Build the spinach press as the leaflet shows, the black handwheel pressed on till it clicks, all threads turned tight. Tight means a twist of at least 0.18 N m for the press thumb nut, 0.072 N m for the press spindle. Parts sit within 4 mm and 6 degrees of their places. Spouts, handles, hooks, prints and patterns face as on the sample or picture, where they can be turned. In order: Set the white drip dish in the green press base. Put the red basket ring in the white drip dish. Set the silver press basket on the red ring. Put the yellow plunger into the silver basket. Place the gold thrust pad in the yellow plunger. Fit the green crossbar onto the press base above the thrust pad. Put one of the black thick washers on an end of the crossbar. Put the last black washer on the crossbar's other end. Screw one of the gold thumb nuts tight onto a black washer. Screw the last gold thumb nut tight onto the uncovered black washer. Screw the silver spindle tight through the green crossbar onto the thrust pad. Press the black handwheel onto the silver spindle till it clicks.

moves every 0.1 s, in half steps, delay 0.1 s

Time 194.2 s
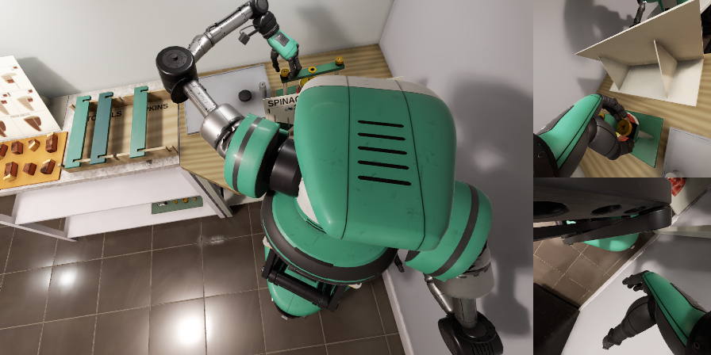C566 R590751278524544413498589545096t515488623i521606624m504606625r487607622l472604602e602691231 L503689435500600500406500535041t515481624i524426625m507425625r490460566l479461559e428635380

L502500500500402500500
L502498500500408500500
L500498500500412500500
L500498500500416500500
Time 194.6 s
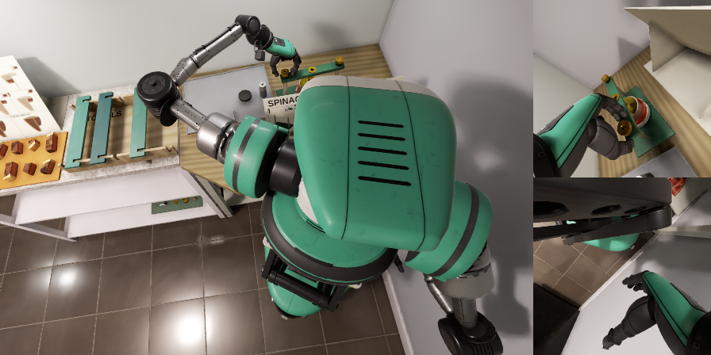C566 R590751278524544413498589545096t515488623i521606624m504606625r487607622l472604602e602691231 L503689435500600500403500475041t515481624i524426625m507425625r490460566l479461559e421640372

L500500498500418500500
L502500500500418500500
L500500500500416500500
L500498502502414500500
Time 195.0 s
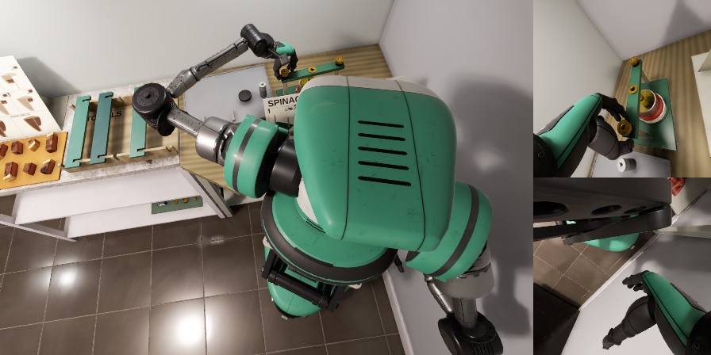C566 R590751278524544413498589545096t515488623i521606624m504606625r487607622l472604602e602691231 L503689434501600500439500420041t515481624i524426625m507425625r490460566l479461559e418643368

L500500502502412500500
Re502500500 L502500502500408500500e537460550
L500500500500402500500
L498498502500398500500
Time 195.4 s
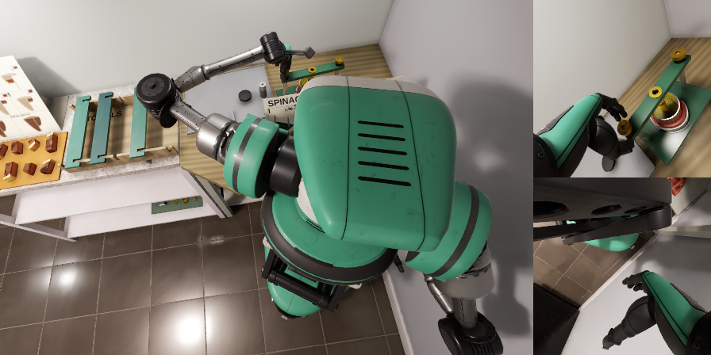C566 R590751278524544413498589545096t515488623i521606624m504606625r487607622l472604602e602691231 L503689434501600500499500400041t515481624i524426625m507425625r490460566l479461559e425636377

L500500500498396500500e581442569
L500500500498394500500
L498498502498394502500t500497500i500502500m500503500
L500500500496394501500i500501500m500501500e585476548
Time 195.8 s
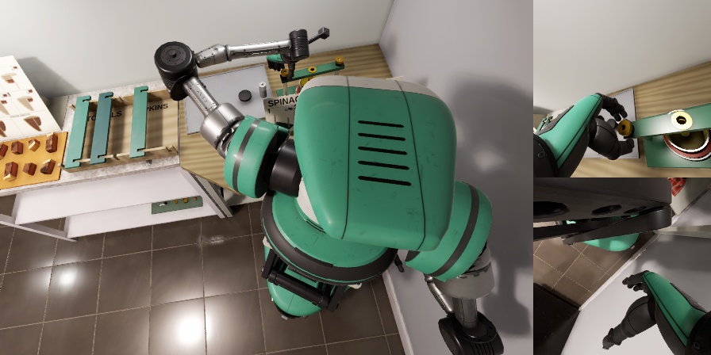C566 R590751278524544413498589545096t515488623i521606624m504606625r487607622l472604602e602691231 L503689435502600501568500427041t515481624i524426625m507425625r490460566l479461559e441627390

L500498500496396501500t500492499i499503500m499503500r500500498l500499498
L500498500496406501500t500499500i499500500m499500500r500500501l501500500e562490528
L500500500498422500500t500496500i500502500m500502500r499500500l500500499e550484518
L500500500498444500500t500500501i500502500r500500501l500500501
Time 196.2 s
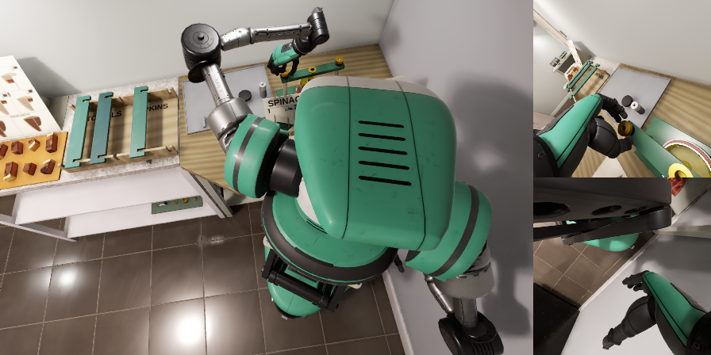C566 R590751278524544413498589545096t515488623i521606624m504606625r487607622l472604602e602691231 L503689435501600500599499489034t515476624i523428625m506428625r490460565l479461559e455624396

L500498500498464500500t500497500i500504500m500504500
L500500498500482500500t500497500i500504500m500504500
L500500500i500504500m500504500
L498500500500500500500t500499500i500499500m500499500
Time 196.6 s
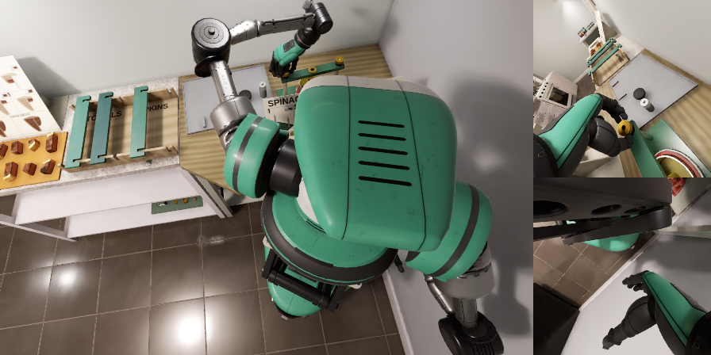C566 R590751278524544413498589545096t515488623i521606624m504606625r487607622l472604602e602691231 L503689435501600501599499512027t515474624i523432625m506432625r490460566l478461559e457624397

Lt500495499i500501500m500501500r500500499l501500499
Lt501491498i500502499m500502499r500500497l501500497
Lt501489497i500504499m500504499
L500500500500510500500t501489497i500504499m500504499r500500497
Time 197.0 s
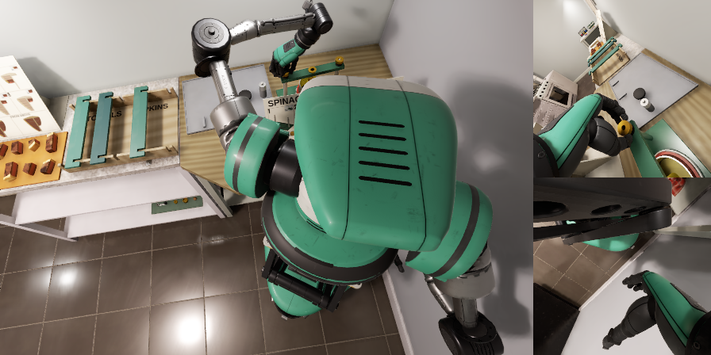C566 R590751278524544413498589545096t515488623i521606624m504606625r487607622l472604602e602691231 L503689435501600500599499512024t515472624i523434625m506433624r490460563l479461557e457624397

L498500500500524500500r500500497l500500498
L498498498500542500500l500500498
L498500498500562500500r500500497l500499498e471490485
L498500500502582500500t500490498r500500497l500499498
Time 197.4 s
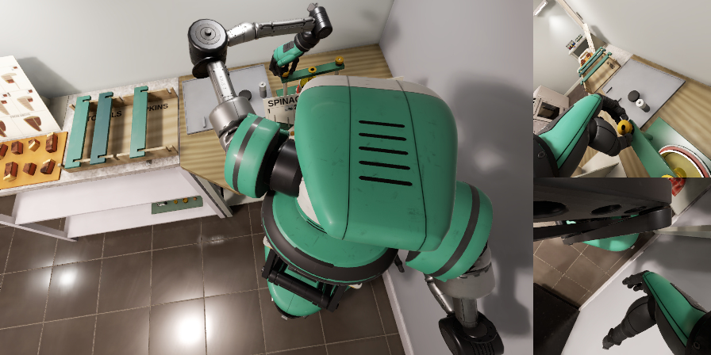C566 R590751278524544413498589545096t515488623i521606624m504606625r487607622l472604602e602691231 L503689435501600500599499483023t516472624i524434625m506434624r491460560l479460555e453623395

L498500500502596500500l500499498
L498500500502604502500r499499498l500499498e422514461
L498500500502606502500
L498500500500606500500
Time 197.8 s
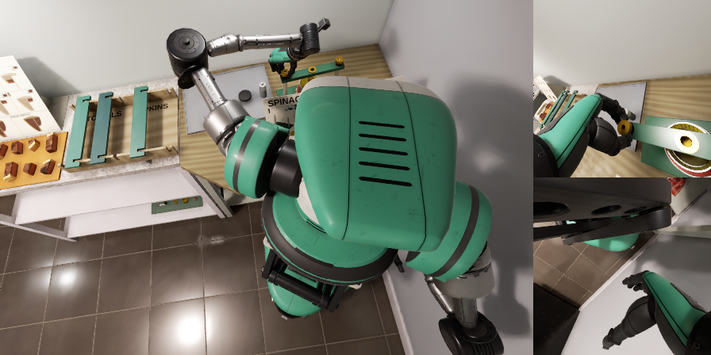C566 R590751277524544413498589545096t515488623i521606624m504606625r487607622l472604602e602691231 L503689434501600500562500422023t516472624i524434625m506434625r490459558l478459552e439626387

L498500500500604500500r500499499l500499499
L498500500502602500500
L498500500502600500500
L498500500502598500500r500499499
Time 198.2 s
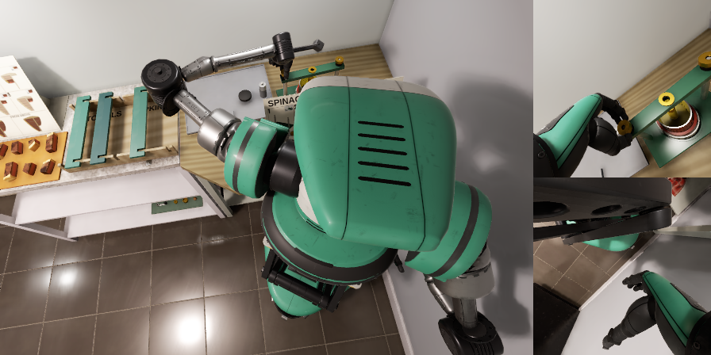C566 R590751278524544413498589545096t515488623i521606624m504606625r487607622l472604602e602691231 L503689434501600500502500400023t516471624i524434625m506433625r490458557l478458551e426635378

L500500502500592500500
L500500502500586500500
L500500502500584498500
L500502502500582498500
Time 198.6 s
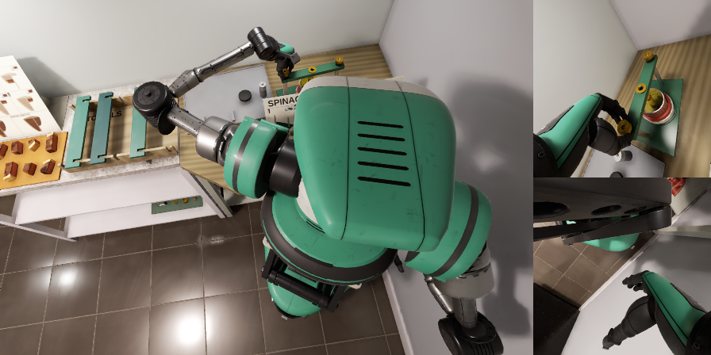C566 R590751278524544413498589545096t515488623i521606624m504606625r487607622l472604602e602691231 L503689434500600500435500424023t516471624i524434625m506433625r490457556l478458551e418643367

L500502502500582498500
L500500502502584500500
L500500500502586500500
L502500500500590500500
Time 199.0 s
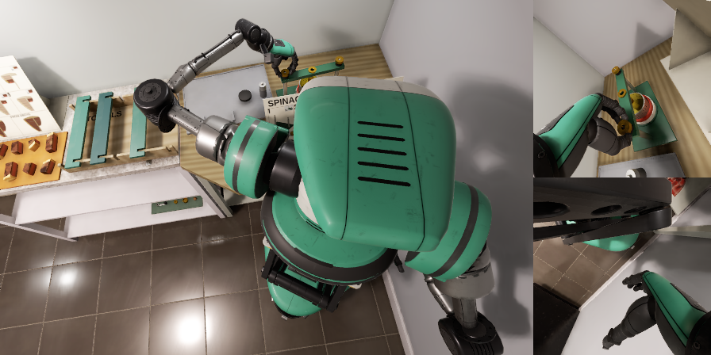C566 R590751278524544413498589545096t515488623i521606624m504606625r487607622l472604602e602691231 L503689435500600500406501466023t516471624i524434625m506433625r490457556l478458551e419642369

L502502502500594500500e546460555
L502500502500600498500
L500500500500604498500
L502502500500606500500i499506499m500505498
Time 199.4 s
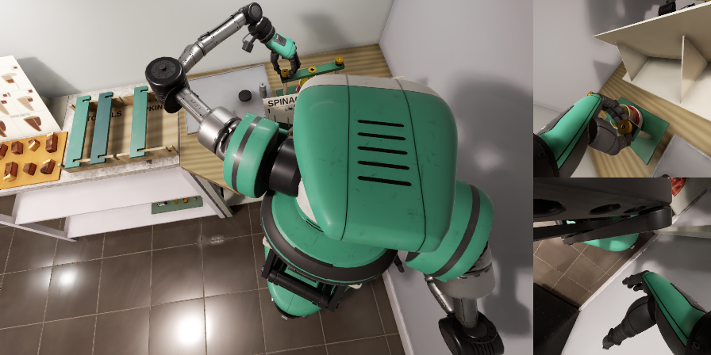C566 R590751277524544413498589545096t515488623i521606624m504606625r487607622l472604602e602690231 L502689435501600500409501542023t516471624i524434625m506433625r490457556l478458551e431634383

L502500500502606500500
L502500500500598500500e580486549
L502500500500588502500
L502498500500568502500t499491498i499504499m500504499
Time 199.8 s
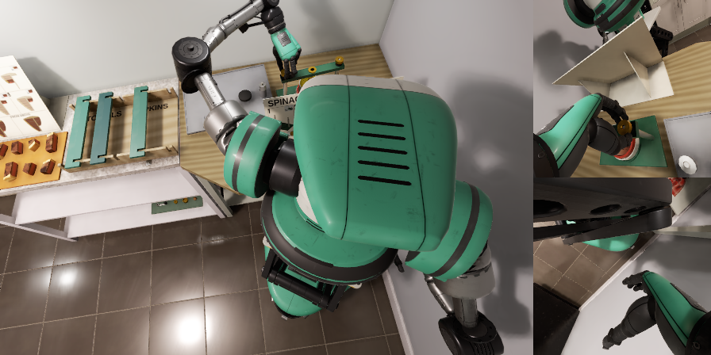C566 R590751278524544413498589545096t515488623i521606624m504606625r487607622l472604602e602691231 L503689435502600500458501591022t516471624i524434625m506434624r490457556l478458551e447631394

L500500500500548502500t499492498
L500500498500528502500t499496499i500502500m500502500
L500498498t499500500i500501500m500500499
Lt500501500i500499500m500499500
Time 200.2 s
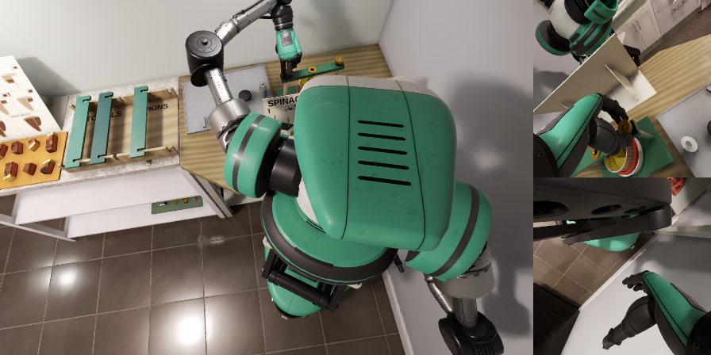C566 R590751278524544413498589545096t515488623i521606624m504606625r487607622l472604602e602691231 L503689435502600500480501598023t516472624i524434625m506434625r490457556l478458551e451631396

L500498500t500501500i500498500m500498500
Lt500502500i500497500m500497500
Lt500503500i500496500m500496500
Lt500507500i500494500m500494500r500502503l500500502
Lt499506500i500495500r500502506l501502505
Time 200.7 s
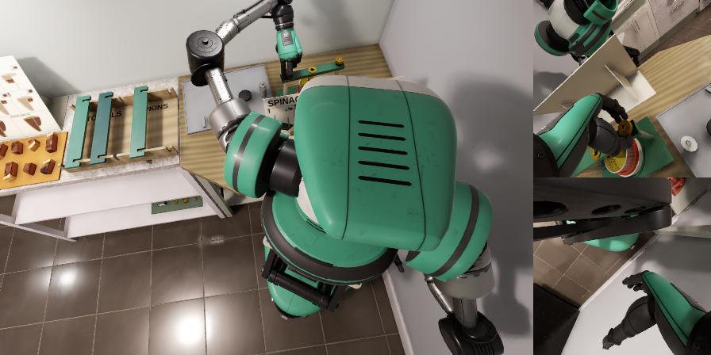C566 R590751278524544413498589545096t515488623i521606624m504606625r487607622l472604602e602691231 L503689435501600500480500598033t516476624i524429625m506429625r490458557l478458552e452631396

Li500496500r500502506l500502503
Lr500500503l501502505
L500500500500490500500t500501500r500500502l500501504
L500500500500476500500r500500502
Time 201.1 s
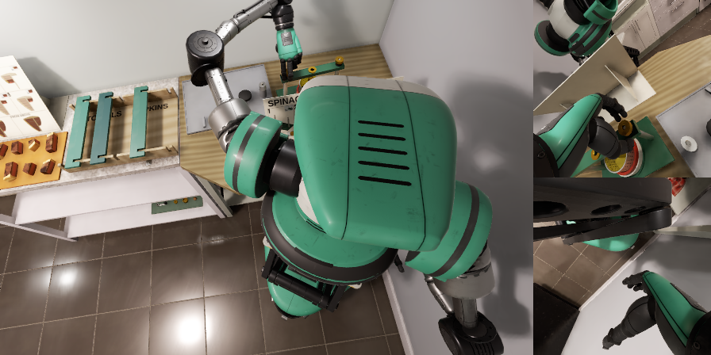C566 R590751278524544413498589545096t515488623i521606624m504606625r487607622l472604602e602691231 L503689435501600500480500598040t515480624i524425625m506426625r490460562l478460556e452631396

Re500502500 L500502498500456500500r500500502e467498483
L498502498500434500500r500500502
L498500498500416500500r500500502l501500501
L498498500500404500500
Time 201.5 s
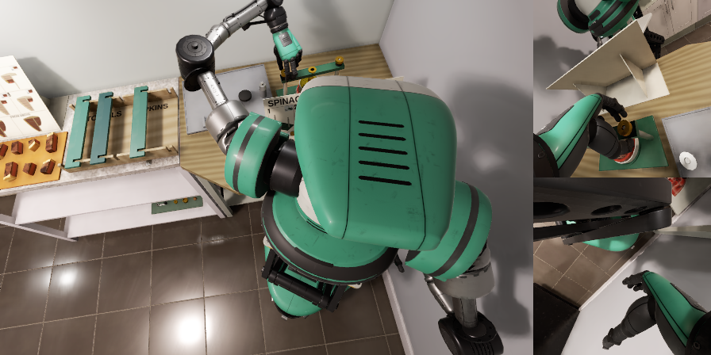C566 R590751278524544413498589545096t515488623i521606624m504606625r487607622l472604602e602691231 L503689435500600500438500578040t515481624i524425625m506426625r490460565l478461559e442632391

L500498498500396500500e423512440
L500498498500394500500
L502498498500396498500
L500500500500400498500
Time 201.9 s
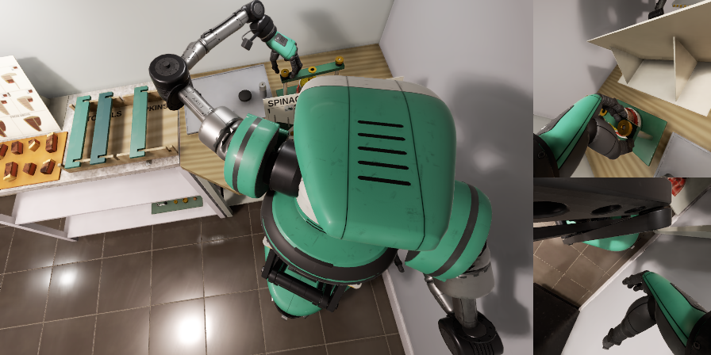C566 R590751278524544413498589545096t515488623i521606624m504606625r487607622l472604602e602691231 L503689435500600500401500515040t515481624i524425625m506426625r490460566l479461560e426636378

L500500500500406500500
L500500500500412500500
L502498500502416500500
L502498500502418500500
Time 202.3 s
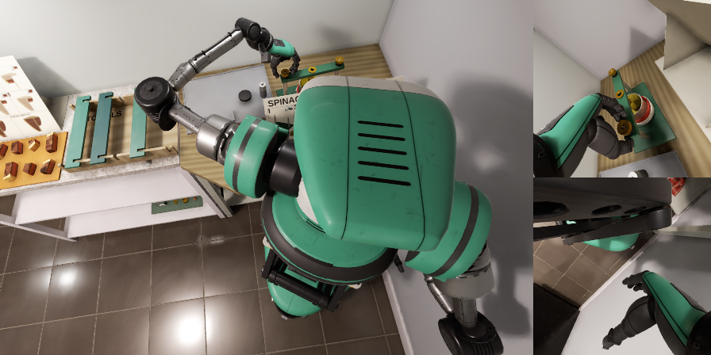C566 R590751278524544413498589545096t515488623i521606624m504606625r487607622l472604602e602691231 L503689435500600500412500453040t515481624i524425625m506426625r490460566l479461560e419642369

L500500500500418500500
L500500500500418500500
L500500500500416500500
L500498502500412498500
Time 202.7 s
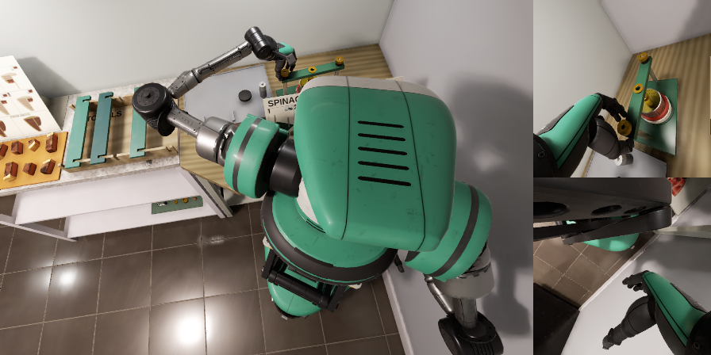C566 R590751278524544413498589545096t515488623i521606624m504606625r487607622l472604602e602691231 L503689434501600500453500412040t515481624i524425625m506426625r490460566l479461560e418643368

L500498502500408498500
Re500500500 L500500502500404500500e547456559
L500500502500400502500
L498498502500396502500
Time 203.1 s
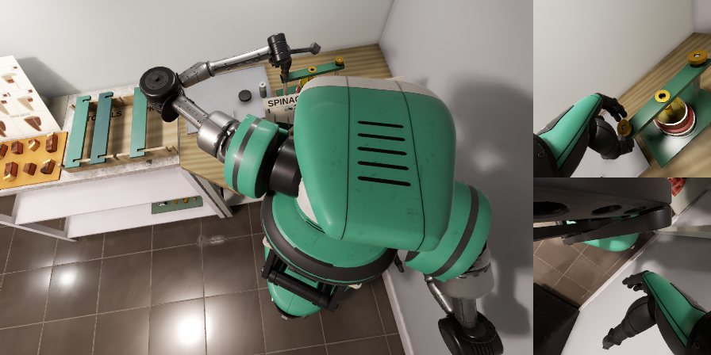C566 R590751278524544413498589545096t515488623i521606624m504606625r487607622l472604602e602691231 L503689434502600500510500401040t515481624i524425625m506426625r490460566l479461560e424638375

L500500500498394500500e585452568
L500500500498394500500t500499500i500501500
L500498500496394501500t500498500
L500500500496394501500t500493499i499503500m500502500r500500499l500500499e583484545
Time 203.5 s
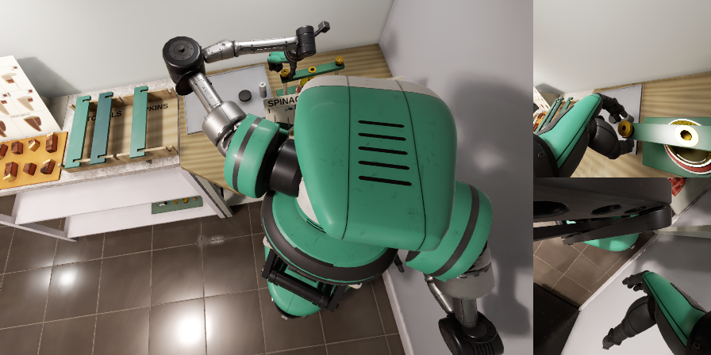C566 R590751278524544413498589545096t515488623i521606624m504606625r487607622l472604602e602691231 L503689435502600501576500435040t515481624i524426625m506426625r490460566l479461560e439629389

L500500500496402501500t500498500i500502500r500500501l500501500e570476530
L500500500496416501500t500497500i500502500m500501500r499500500l500500499e558476520
L500498500498436500500t500502500r500500501l500500501
L500498498500456500500t500497500i500505500m500504500e528488507
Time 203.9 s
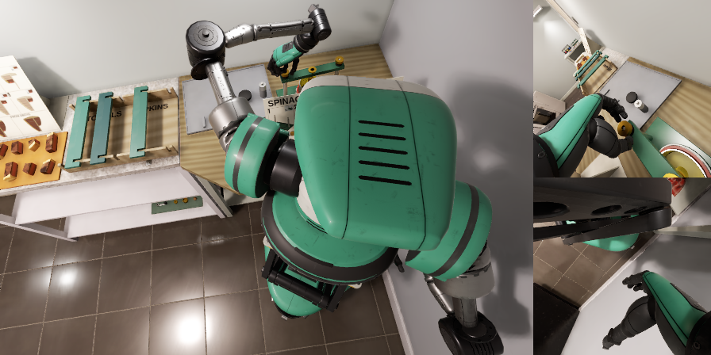C566 R590751278524544413498589545096t515488623i521606624m504606625r487607622l472604602e602691231 L503689435501600500600499500034t515477624i524428625m506427625r490460566l479461559e455624396

L500498498500474500500t500496500
L500498500t500496500i500505500
Lt500497500m500504500l500500499
Lm500501500r500500499
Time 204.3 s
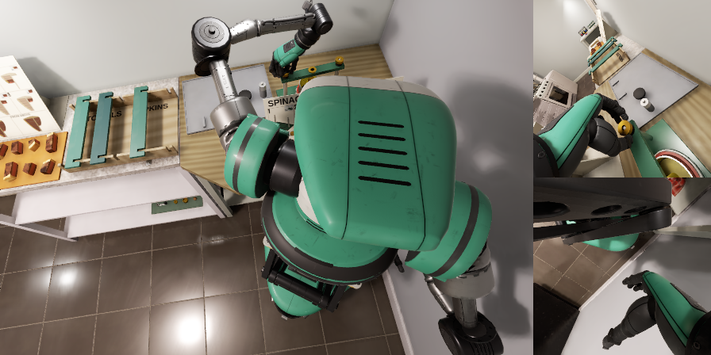C566 R590751278524544413498589545096t515488623i521606624m504606625r487607622l472604602e602691231 L503689435501600501599499512027t515474624i524433625m506432625r490460566l479461560e457623397

Lt500494498i499503499m500501499r500500497l500500497
L498500500500510500500t500492498i499504499m500501499l501500497
L498500500500524500500r500500497
L498500500500546500500t501491498i500505499m500503500r500500497l501499497
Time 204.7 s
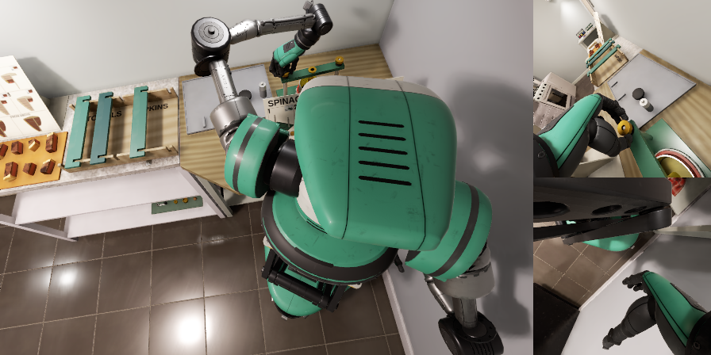C566 R590751278524544413498589545096t515488623i521606624m504606625r487607622l472604602e602691231 L503689435501600500600499504024t515473624i523434625m506433624r490460563l479461557e456623396

L498500498500566500500t501490498m500503500r500500497e471490485
L498500498502584502500r500500497l500500498
L498500498502596502500t500489498i499504499r500500497l500500498
L498500498500604500500m500503499l500500498
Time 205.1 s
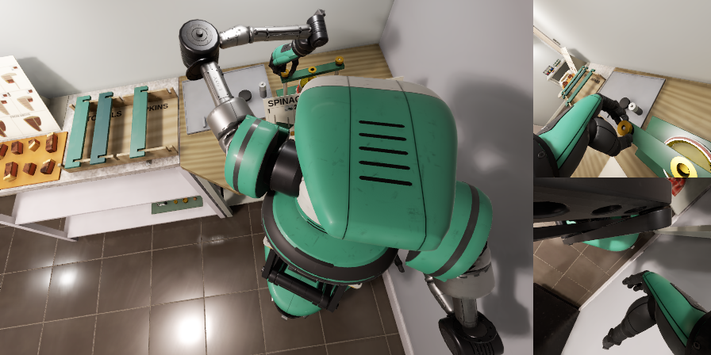C566 R590751278524544413498589545096t515488623i521606624m504606625r487607622l472604602e602691231 L503689435501600500586500449023t516472624i524435625m506434624r490460560l479460554e447623392

L500502500500606500500r500499497l500499498
L498502500502606500500t499491498m500502499l500499498
L498502498502606500500t499492498
L498502500500602500500t498493498i500503499r499499499l500499499
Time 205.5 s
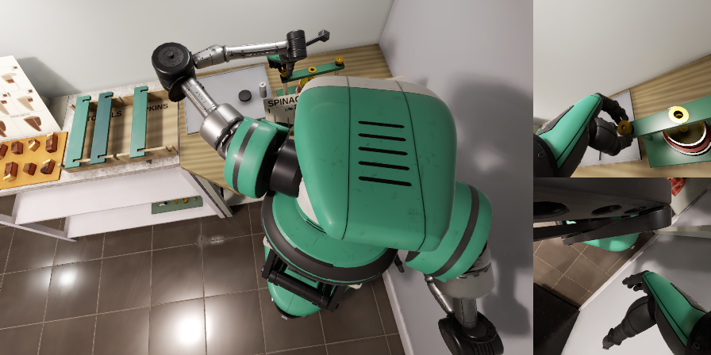C566 R590751278524544413498589545096t515488623i521606624m504606625r487607622l472604602e602691231 L503689434501600500536499407023t516472624i524435625m506434624r491459557l478459552e434628384

L498502500500600500500
L498502500502596500500i500504499r499498499
L498502500502592500500t499491498i499505499m500503499
L498502502500586500500m500504499
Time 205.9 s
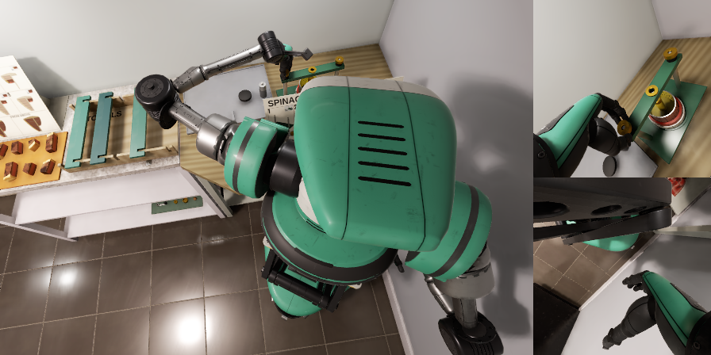C566 R590751278524544413498589545096t515488623i521606624m504606625r487607622l472604602e602691231 L503689434500600500466500406023t515472624i524435625m506434624r490458556l478458551e420640371

L498502502500584498500t500490498
L498502502500582498500
L498502502500582498500
L500502502500582498500t499492498
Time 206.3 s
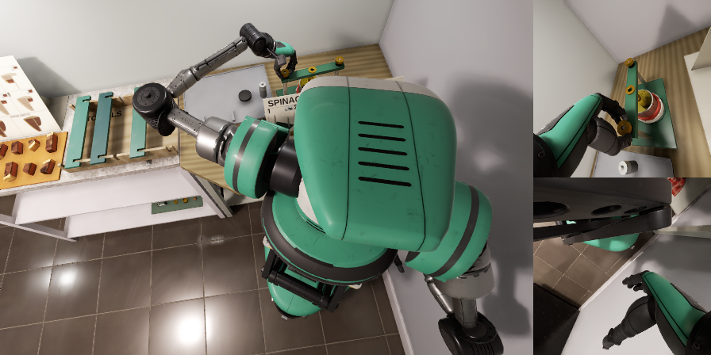C566 R590751277524544414498589545096t515488623i521606624m504606625r487607622l472604602e602691231 L503689434500600500415500447022t515472624i524435625m506434624r490457556l478458551e418643368

L500502502500584498500t499493498
L500502502500590498500i499504499m500503499
L500502502500596498500t499494498
L500500502500600498500t500493498e559462561
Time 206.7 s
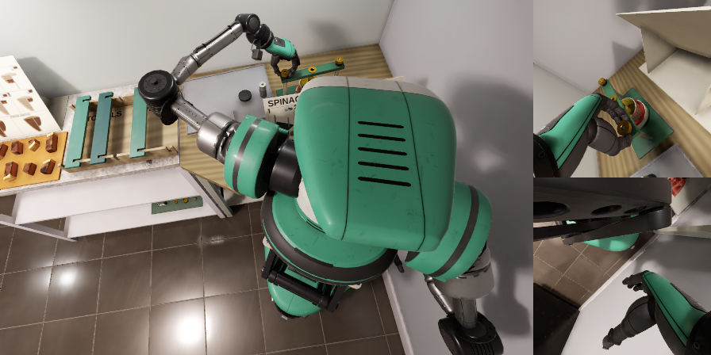C566 R590751278524544414498589545096t515488623i521606624m504606625r487607622l472604602e602691231 L503689435500600501400500508023t515472624i524435625m506434624r490457556l478458551e425638377

L500500502500604500500t500491498m500504499
L501500504500606500500t500490498i500505499
L502500502500606500500
L502500502500598500500e580484551
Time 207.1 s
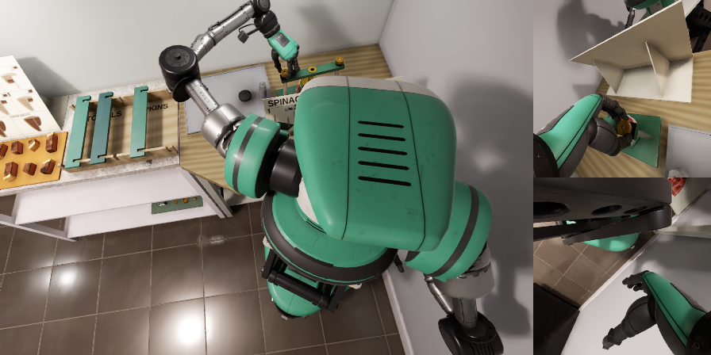C566 R590751278524544414498589545096t515488623i521606624m504606625r487607622l472604602e602691231 L502689435501600501433500574022t515472624i524435625m506434624r490457556l478458551e440632390

L502500502498586500500t500492498i499505499
L502500500498566500500
L502500500500546500500t500494499i499504499m500504499
L502498500500526500500t500497500i500501500m500501500
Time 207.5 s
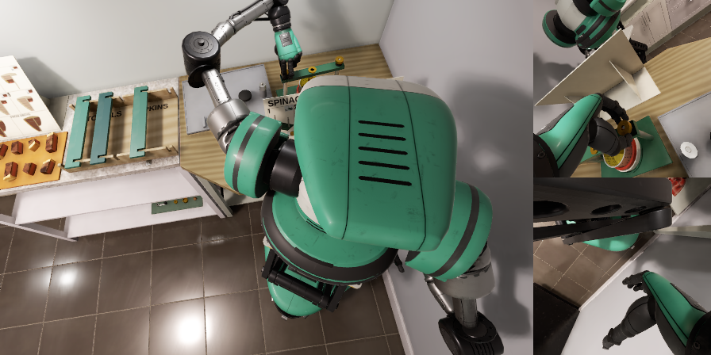C566 R590751278524544413498589545096t515488623i521606624m504606625r487607622l472604602e602691231 L502689435501600500476500597022t516472624i524435625m506434624r490457556l478458551e450631396

Lt499500500i500499500m500499500
L502498500500502502500t499500500i500499500m500498500
Lt499501500i500498500m500498500
Lt500502500i500498500m500497500
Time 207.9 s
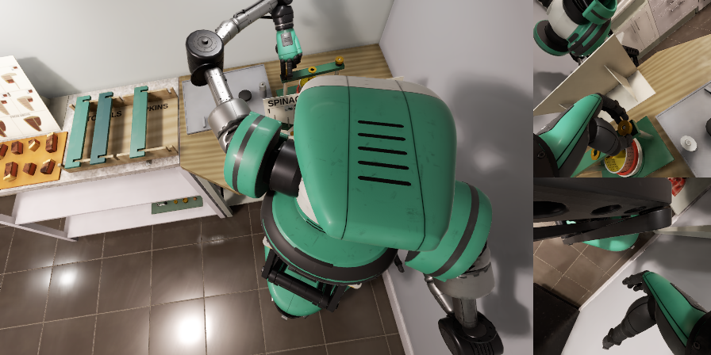C566 R590751278524544413498589545096t515488623i521606624m504606625r487607622l472604602e602691231 L503689435501600500481500598026t515473624i524433626m506432625r490457556l478458551e452631396

Lt500504500i500496500m500496500
L500500500t500507500i500493500m500494500r500500503l501502502
Lr500501504l501503503
Lr500502507l500502505
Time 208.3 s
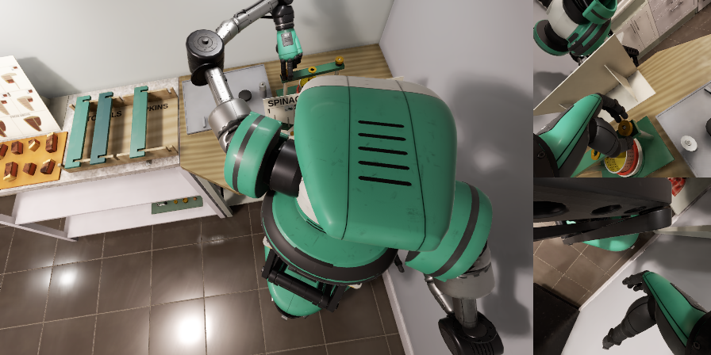C566 R590751278524544413498589545096t515488623i521606624m504606625r487607622l472604602e602691231 L503689435501600500481500598036t515478624i524428626m506427625r490457557l478459552e452631396

Li499498500
L500500500500488500500r500500503l500500502
L500500500500474500500r500500502l501500502e484496491
L498502498500452498500r500500502
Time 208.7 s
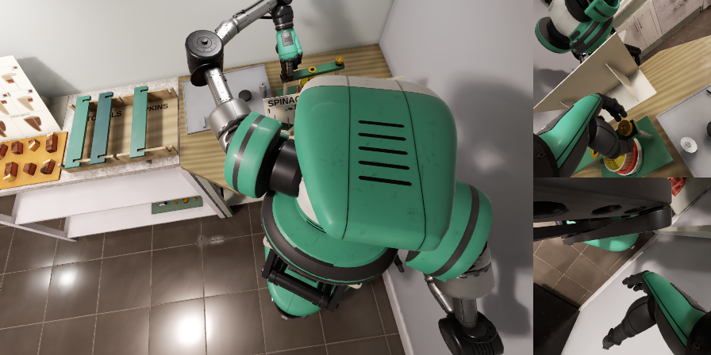C566 R590751278524544413498589545096t515488623i521606624m504606625r487607622l472604602e602691231 L503689435500600500472500596041t515481624i523425626m506426625r490459563l478461557e450631395

L498500498500432500500r500501503l501500502
L498500498500414500500r500500502l500500502
L500498500500402500500r500500501e427512452
L500498500500396498500
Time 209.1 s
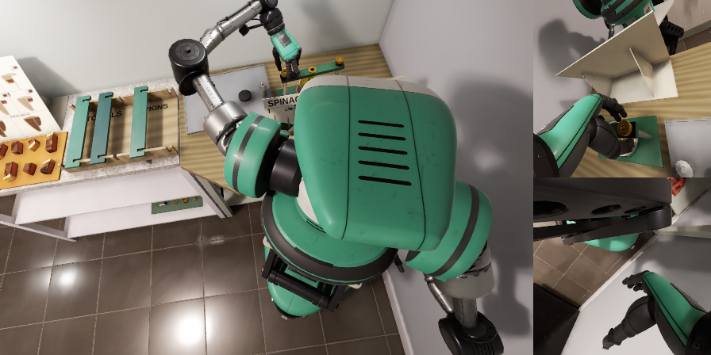C566 R590751278524544413498589545096t515488623i521606624m504606625r487607622l472604602e602691231 L503690435500600501430500571041t515481624i523425626m506426625r490459566l479461559e441632391

L500500498500396498500
L500500498500398498500
L500498500500400500500
L500498500500406500500
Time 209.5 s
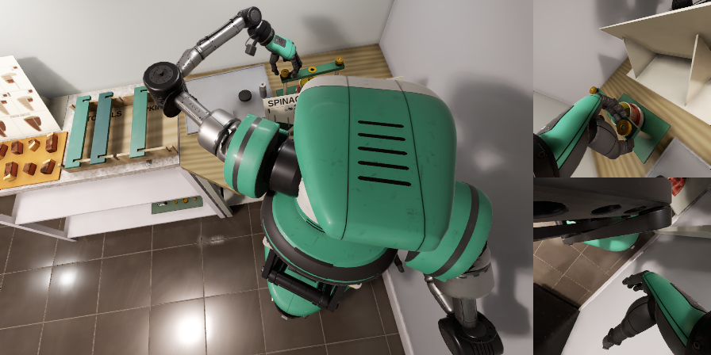C566 R590751278524544413498589545096t515488623i521606624m504606625r487607622l472604602e602691231 L503690435500600500400500505041t515481624i523425626m506426625r490459566l478461559e426637378

L502498500500410500500
L502498500500414500500
L500498500500418500500
L500500500500420498500
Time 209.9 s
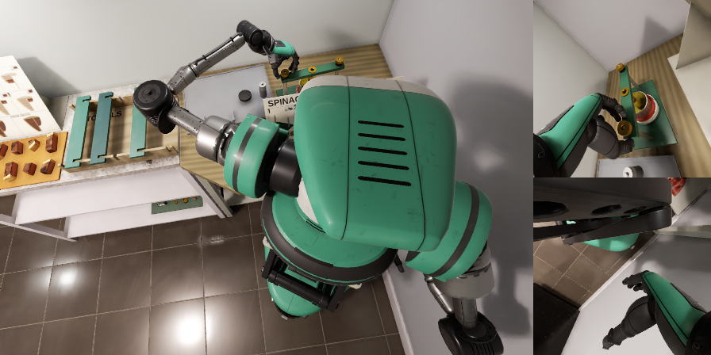C566 R590751278524544413498589545096t515488623i521606624m504606625r487607622l472604602e602691231 L503689434500600500421500439041t515481624i523425626m506426625r490459566l478461559e418643368

L500500500500418500500
L500500500500416500500
L500498502502412500500
Re500502500 L500500502500408500500e533468547
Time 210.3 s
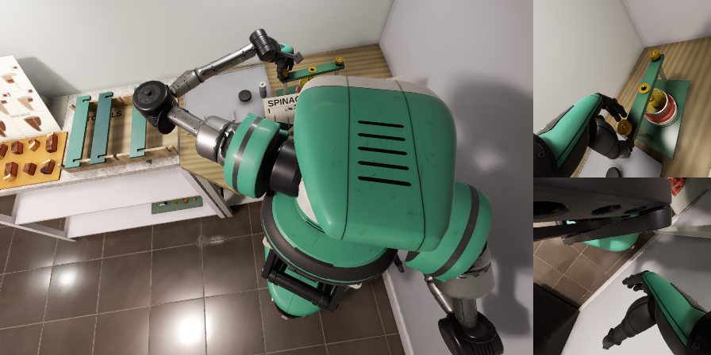C566 R590751278524544413498589545096t515488623i521606624m504606625r487607622l472604602e602691231 L503689434501600500469500405041t515481624i523425626m506426625r490459566l478461559e419641370

L500500502500404500500
L498498502500398500500
L500500500498396500500e579444571
L500498500498394500500
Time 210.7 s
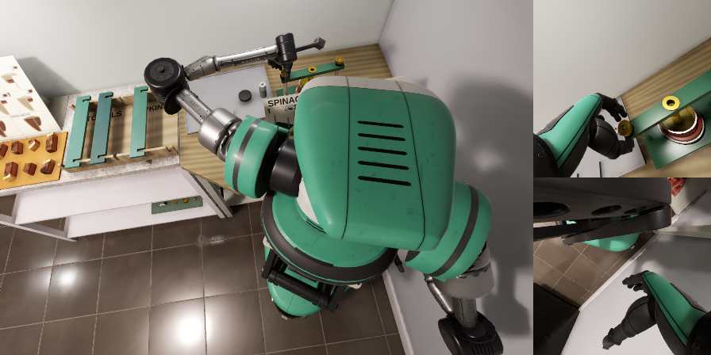C566 R590751278524544413498589545096t515488623i521606624m504606625r487607622l472604602e602691231 L503689434502600500539499408041t515481624i523425626m506426625r490459566l478461559e431632383

L500498502498394502500t500498500i500502500m500501501
L500500500496394503500t500497499m500501500e586474552
L500500500496394501500t500492499i500504499m500503499r500500498l501500499
L500500500498404500500t500499500i500501500m500501500r500501500l501500500e564486530
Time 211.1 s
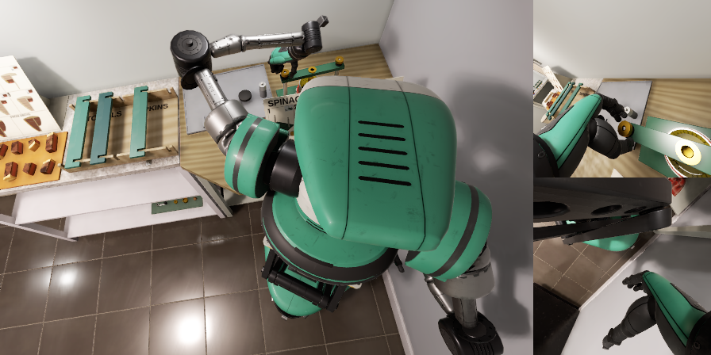C566 R590751278524544413498589545096t515488623i521606624m504606625r487607622l472604602e602691231 L503689435501600501588499452037t515479624i523427626m506426625r490459566l478461559e444627392

L500500500498418500500t500497500i500502500m500502500r500500499e554480519
L500498500498438500500i500503501m500502501r500500501l500500501e541480511
L500500498498456500500t500497500i500505500m500504500e527482505
L500498500498476500500t500497500i500505500m500505500
